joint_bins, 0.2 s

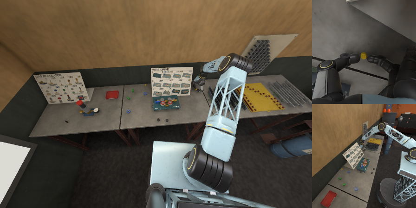R joints 22 68 15 67 -18 47 -33, 872 -197 861, 0 1 -100, 87 49 0, 18, tips 0 -23 158, 30 120 161, 0 18 160, -30 120 161. Torso joints 631. Base. Camera 12 208 1770, 56 4 -83, 7 -100 0

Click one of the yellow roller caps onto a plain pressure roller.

128 128 128 128 128 128 128 16 128 130 128 128 128 128 128 125 128 128 128 128 128 128 128 128
